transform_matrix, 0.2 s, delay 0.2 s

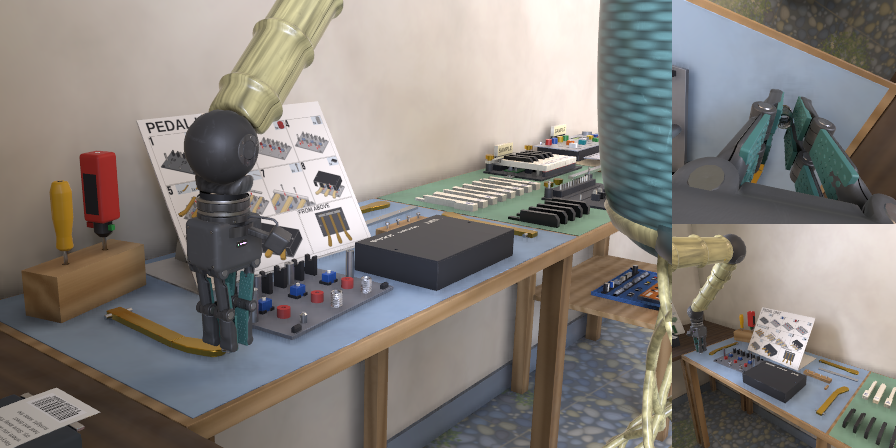R 573 210 52, 0 0 -100, -7 100 0, 14. Camera -124 826 432, 62 -74 -26, -76 -65 0
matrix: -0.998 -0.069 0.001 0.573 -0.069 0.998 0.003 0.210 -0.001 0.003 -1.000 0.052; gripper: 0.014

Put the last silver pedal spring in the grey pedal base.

matrix: -0.998 -0.070 -0.002 0.585 -0.070 0.998 0.001 0.114 0.002 0.002 -1.000 0.073; gripper: 0.010
